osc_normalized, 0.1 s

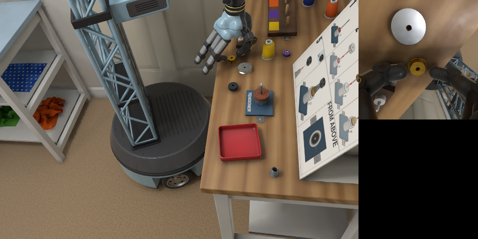R 322 -344 13, -11 -2 -99, -98 -14 11, 34, tips 0 -30 157, 30 111 168, 0 28 160, -30 113 167. Camera 74 -1185 767, 1 65 -76, 96 -22 -17

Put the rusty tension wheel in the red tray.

[0.000, 0.000, 0.077, 0.000, 0.000, 0.000, 0.54, 0.000, 0.000, 0.000, 0.000, 0.014, -0.014, 0.000, 0.000, 0.000, 0.000, 0.000, 0.000]
